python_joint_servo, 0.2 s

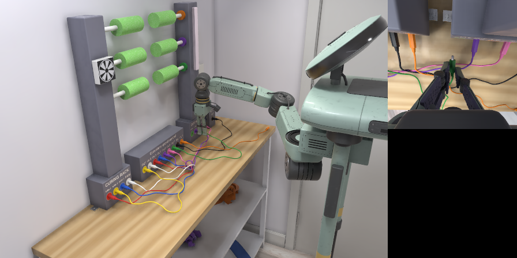R joints 66 104 -79 82 101 -102 14, 743 -233 85, 2 -3 -100, 7 -100 3, 11. Torso joints 579. Base. Camera 25 1091 753, 46 -79 -40, -87 -49 -3
arm.servo_j([1.159, 1.819, -1.372, 1.434, 1.759, -1.788, 0.248])
arm.gripper.move(0.011)
torso.move(0.579)
base.move(0.000, 0.000, 0.000)

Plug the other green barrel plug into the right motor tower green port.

arm.servo_j([1.119, 1.797, -1.411, 1.360, 1.718, -1.759, 0.246])
arm.gripper.move(0.000)
